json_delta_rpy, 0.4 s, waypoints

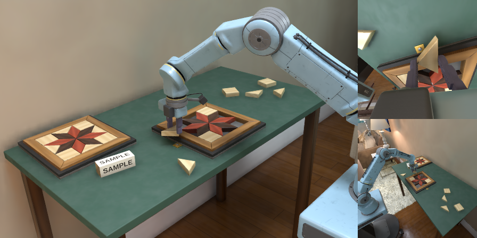R 646 174 65, 0 0 -100, 99 -12 0, 39. Base. Camera -181 957 659, 65 -62 -44, -70 -71 -4

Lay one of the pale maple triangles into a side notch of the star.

{"arm": {"position": {"x": 42.5, "y": -98.4, "z": 0.3}, "rotation": {"roll": 0.0, "pitch": -0.3, "yaw": 4.1}, "grip": 0.41}, "base": {"forward": -0.1, "left": 0.0, "turn_left": 0.0}}
